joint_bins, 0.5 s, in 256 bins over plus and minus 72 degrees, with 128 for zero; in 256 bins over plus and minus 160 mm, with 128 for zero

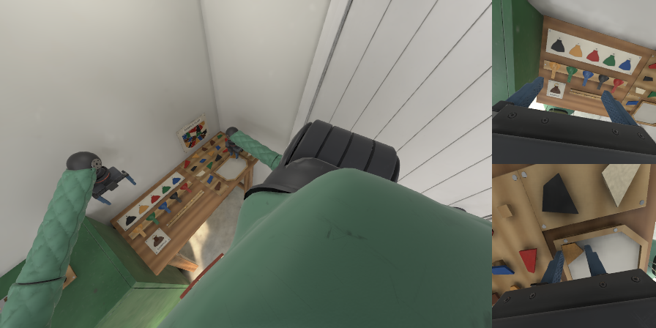R joints 0 34 6 83 34 -87 83, 606 -654 19, 0 0 -100, -100 3 0, 40. L joints 44 15 -54 92 44 -106 55, 763 -36 262, 0 0 -100, 0 -100 0, 110. Torso joints 944. Base. Camera 105 -67 929, 34 -50 -80, -83 -57 0

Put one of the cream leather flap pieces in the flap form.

128 129 129 130 129 126 129 94 128 128 128 128 128 128 128 255 128 128 128 128
